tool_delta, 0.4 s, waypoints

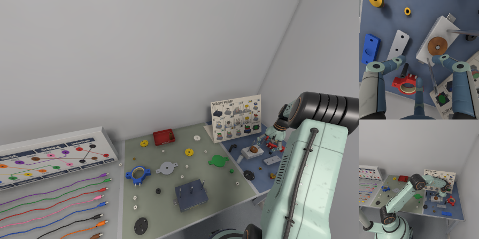R 545 605 473, 0 100 -1, -31 1 95, 62, tips 0 -39 147, 34 19 147, -34 20 147. Base. Camera 700, 0 64 77, 100 0 0

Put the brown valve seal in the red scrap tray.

R552524523500500500499t500500500i500500500m500500500 B500500500
